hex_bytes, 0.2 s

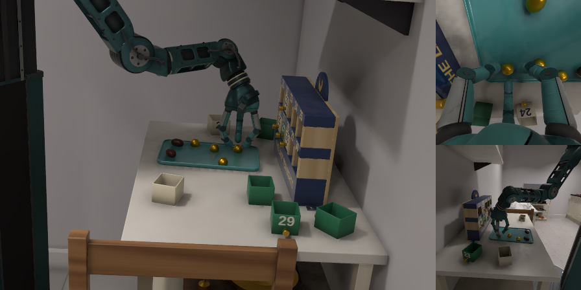R 95 545 1510, 0 100 0, -84 -1 54, 34, tips 0 -25 153, 22 12 152, -22 13 152. Base. Camera 583, 2 35 94, 100 -7 0

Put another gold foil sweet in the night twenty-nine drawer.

7FF80888B800800800C4C800800800800800800800800800800800800
